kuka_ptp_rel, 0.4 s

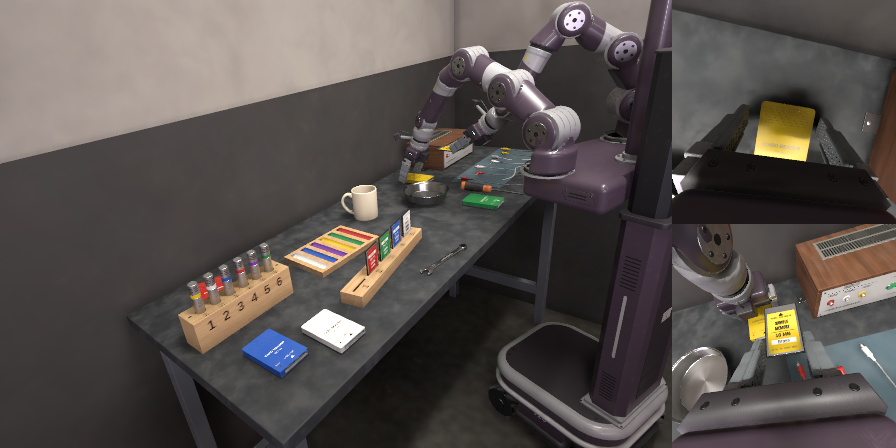R joints -47 20 22 112 -126 34 -26, 463 93 133, 77 17 -62, 21 -98 0, 53. L joints -2 54 -1 87 -20 21 -143, 611 201 24, 33 11 -94, 31 -95 0, 94. Torso joints 686. Base. Camera -561 1162 531, 81 -42 -41, -51 -85 -12

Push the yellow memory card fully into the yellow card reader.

R: GRIP(43.0)
L: PTP_REL {A1 0.09, A2 0.47, A3 0.04, A4 -0.35, A5 0.15, A6 -0.06, A7 -0.20}
L: GRIP(54.0)
